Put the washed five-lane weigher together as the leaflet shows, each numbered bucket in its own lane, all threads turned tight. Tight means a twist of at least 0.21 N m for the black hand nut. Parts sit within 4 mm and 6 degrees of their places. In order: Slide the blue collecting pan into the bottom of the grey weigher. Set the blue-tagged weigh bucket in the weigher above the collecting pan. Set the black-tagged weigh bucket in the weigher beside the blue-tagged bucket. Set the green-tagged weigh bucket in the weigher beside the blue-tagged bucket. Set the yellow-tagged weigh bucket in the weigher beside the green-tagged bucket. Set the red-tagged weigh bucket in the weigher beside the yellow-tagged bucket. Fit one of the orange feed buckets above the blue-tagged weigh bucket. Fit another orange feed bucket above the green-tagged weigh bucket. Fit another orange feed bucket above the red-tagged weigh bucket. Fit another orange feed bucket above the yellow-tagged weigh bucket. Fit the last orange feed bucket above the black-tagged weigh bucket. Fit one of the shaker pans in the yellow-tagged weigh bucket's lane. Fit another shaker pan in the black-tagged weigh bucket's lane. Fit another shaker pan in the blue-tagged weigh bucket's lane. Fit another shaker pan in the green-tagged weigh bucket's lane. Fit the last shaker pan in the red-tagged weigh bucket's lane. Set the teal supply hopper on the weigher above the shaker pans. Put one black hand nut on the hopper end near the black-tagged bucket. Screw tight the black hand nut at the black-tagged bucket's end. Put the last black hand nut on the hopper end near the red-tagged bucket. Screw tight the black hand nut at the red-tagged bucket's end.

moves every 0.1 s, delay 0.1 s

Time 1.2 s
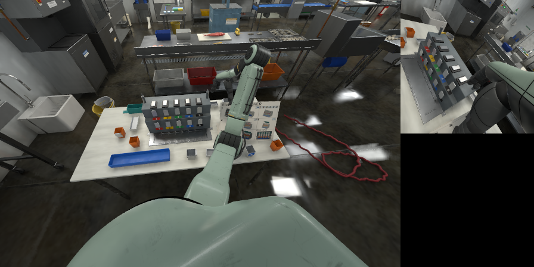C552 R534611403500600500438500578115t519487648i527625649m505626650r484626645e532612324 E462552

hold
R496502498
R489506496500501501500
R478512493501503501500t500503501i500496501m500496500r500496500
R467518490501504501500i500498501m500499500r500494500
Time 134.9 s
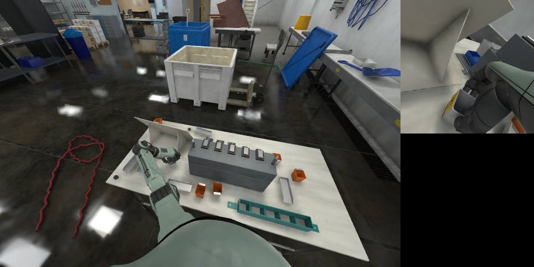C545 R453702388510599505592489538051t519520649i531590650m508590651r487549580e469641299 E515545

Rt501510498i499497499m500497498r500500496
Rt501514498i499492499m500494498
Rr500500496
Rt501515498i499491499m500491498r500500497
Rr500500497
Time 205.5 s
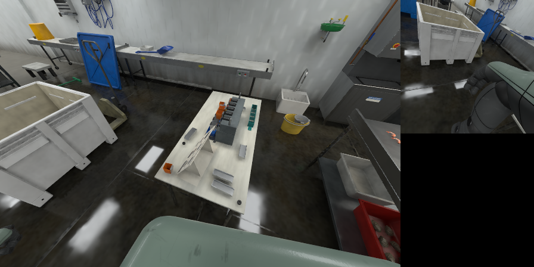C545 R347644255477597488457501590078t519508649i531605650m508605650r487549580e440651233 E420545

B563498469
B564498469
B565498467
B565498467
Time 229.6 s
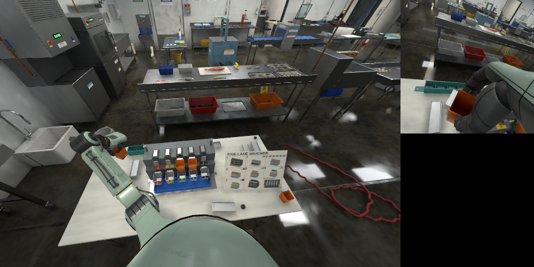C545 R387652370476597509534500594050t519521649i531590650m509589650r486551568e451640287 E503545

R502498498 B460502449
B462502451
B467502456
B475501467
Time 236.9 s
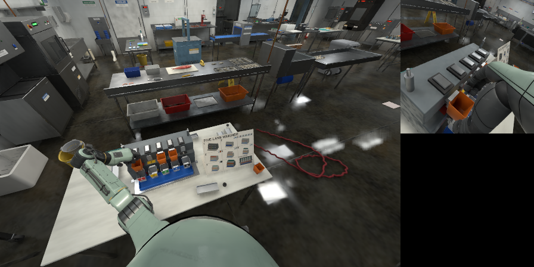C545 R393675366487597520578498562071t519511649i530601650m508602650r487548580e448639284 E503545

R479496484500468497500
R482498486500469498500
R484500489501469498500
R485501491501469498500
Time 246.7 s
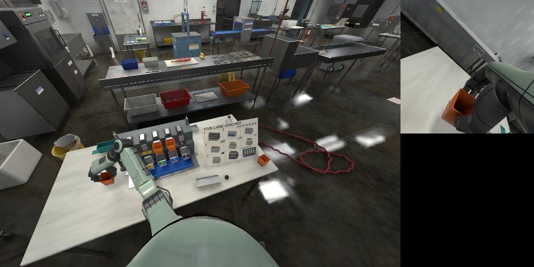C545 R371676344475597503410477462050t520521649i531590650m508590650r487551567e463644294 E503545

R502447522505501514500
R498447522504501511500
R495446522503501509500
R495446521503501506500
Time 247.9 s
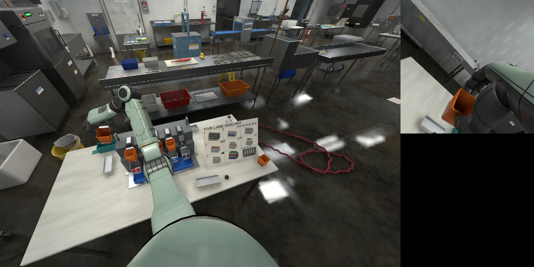C545 R387617371468594507411472464050t520521649i531590650m508590650r487551567e464619319 E503545

R550521510495500488500
R547531507495500490500
R541540505496500491500
R535546504497500492500
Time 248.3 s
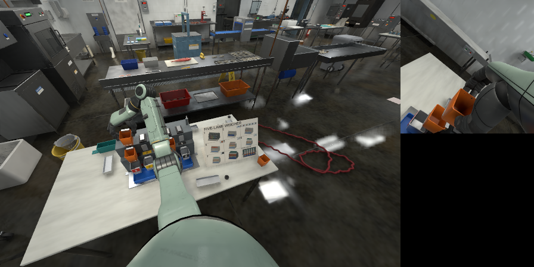C545 R409628375483599500407484466050t520521649i531590650m508590650r487551567e472620322 E503545

R526548502497500495500
R517546501498500497500
R509536500
R505524500500500498500
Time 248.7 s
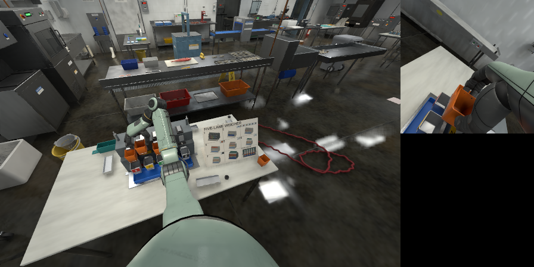C545 R419648375490599496406489466050t520521649i531590650m508590650r487551567e478628319 E503545

R503513500
hold
R500500500
hold
hold
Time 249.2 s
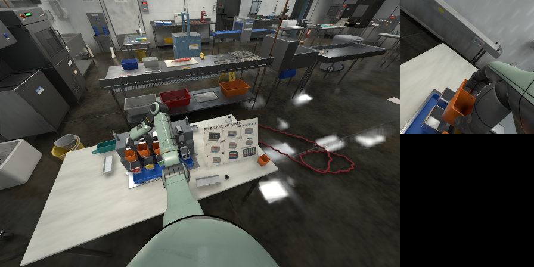C545 R420653376491600496406490466050t520521649i531590650m508590650r487551567e479630318 E503545

R499500501
R499501503
R499502504
R499503505
R498502505
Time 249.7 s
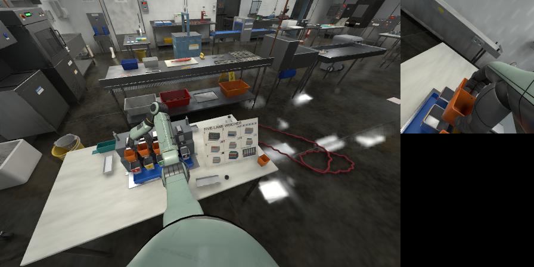C545 R420654377491600496406490466050t520521649i531590650m508590650r487551567e479629318 E503545

R498502504501500500500
R499503503
R500505502
R500505501
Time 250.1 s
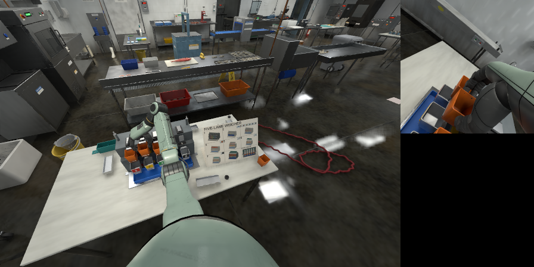C545 R419655379491600497406491466050t520521649i531590650m508590650r487551567e479628319 E503545

R500505500
R500505500
R500506500
R500506500
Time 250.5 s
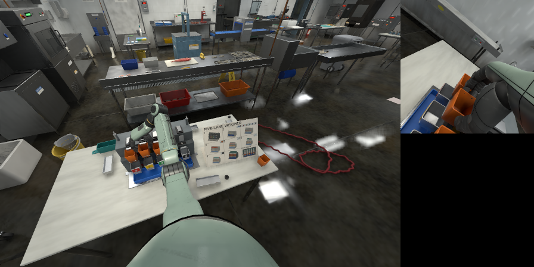C545 R419658379491600497406490466050t520521649i531590650m509590650r487551567e479629319 E503545

R500505500
R500505500
R500504500
Rt502516497m499492498
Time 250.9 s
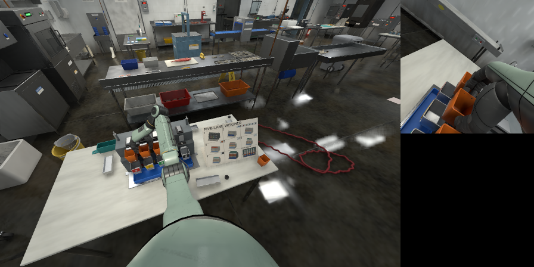C545 R419660379491600497406490466050t520521649i531590650m509590650r487551567e479629318 E503545

hold
hold
R500500500t500510499i500496499m500495499
Rt500502500i500499500m500499500
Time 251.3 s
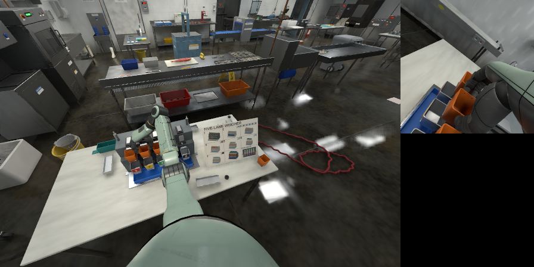C545 R419660379491600497406490466050t520521649i531590650m508590650r487551567e479629318 E503545

Rt500499500i500501500m500501500
hold
Rt500499500i500501500m500501500
Ri500501500m500501500
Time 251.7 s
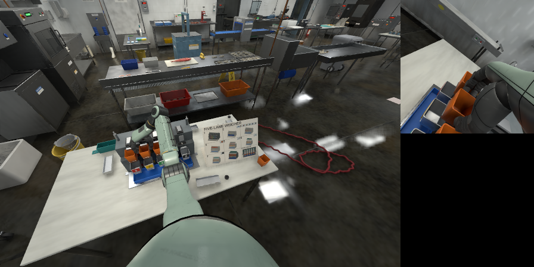C545 R419660379491600497406490466053t520519649i531592650m508592650r487551567e479629318 E503545

Rt500497500i500503500m500504500
Rt500496500i500503500m500505500
hold
Rt499496500m500504500
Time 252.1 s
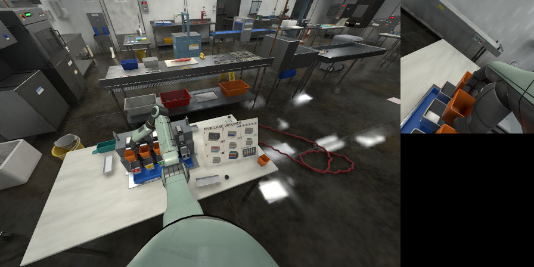C545 R419660379491600497406490466057t520518649i531595650m508594650r487551567e479629318 E503545

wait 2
Rm500504500
Rt499496499
hold
R500498500
R500491500t499495500m501504501
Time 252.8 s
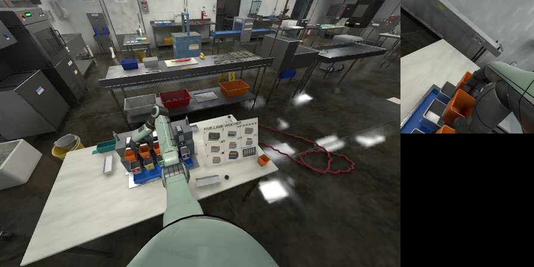C545 R419660379491600497406490466059t520517648i531595650m508596649r487551567e479629318 E503545

R503482501500502500500
R510474501500506500500t500499501m500498501
R522474501499512500500t500498501i500504500m500501500r500498505
R538481502498520500500t500496501i500507500m499504500r500498506
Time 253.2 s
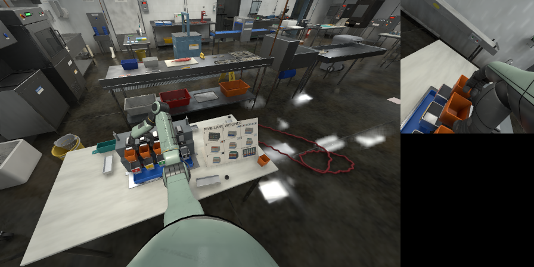C545 R422651379491600498404490473064t519513648i531595650m509597650r487551567e480629318 E503545

R552489502497525500500t500499500i500504500m500502500r500499506
R559496502497528501500t500497500i499504500m500504500r500499507
R562500502497529501500t500497500i499504500m500504500r500499506
R562503501497529501500r500499505
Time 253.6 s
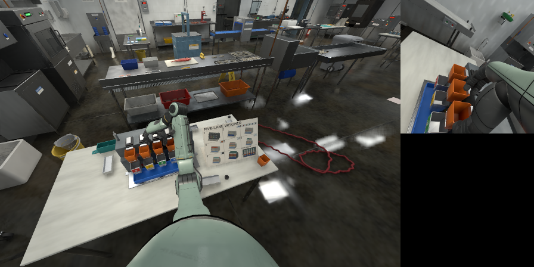C545 R445647380489599498401489512072t519510649i531601650m508602650r487549576e492639313 E503545

R561505500497529501500
R562508500498528501500
R562509500498528501500r500500501
R561510500498528501500
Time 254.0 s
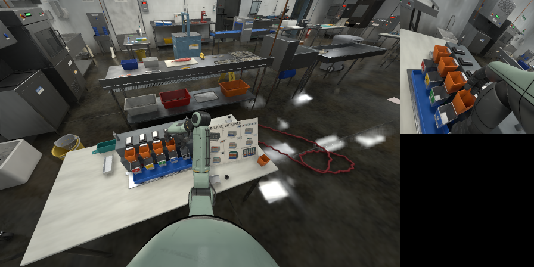C545 R472649381485599501416487553077t519508649i530604650m508604650r487548579e506649302 E503545

R561511500498527501500
R561513500498527501500
R561514499498527501500
R560514499498527500500
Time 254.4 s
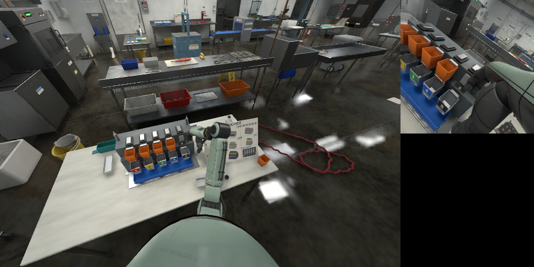C545 R498654381483598504446487583078t519508649i530604650m508604650r487548580e515655291 E503545

R560514500498526500500
R560515501498525501500
R560516501499525501500
R560516501499525501500
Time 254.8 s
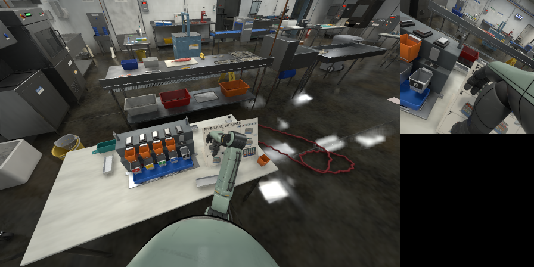C545 R525660381483598508482489598078t519508649i530604650m508604650r487548580e520658284 E503545

R560516502498524501500
R560517503498524501500
R560517504499523501500
R560516504499523501500
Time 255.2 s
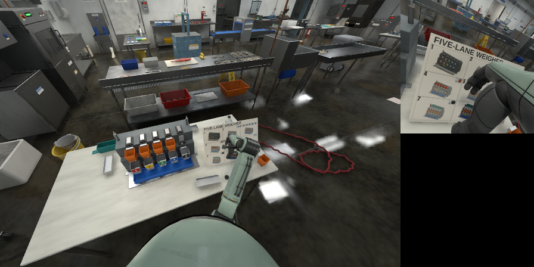C545 R551667382483598512519492598078t519508649i530604650m508604650r487548580e525659280 E503545

R560516505499522501500
R559517506499521501500
R559517507499521501500
R559517507499521501500
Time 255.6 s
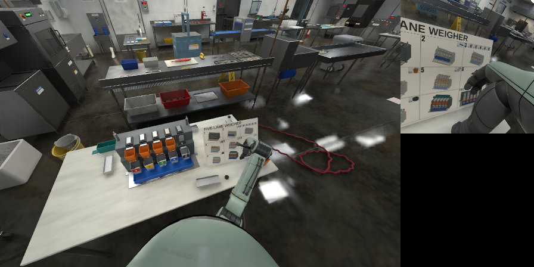C545 R577674385484597515549495587078t519508649i530604650m508605650r487548580e531657282 E503545

R559517508500521502500
R559518508500521502500
R557519508500520501500
R551519508500518501500
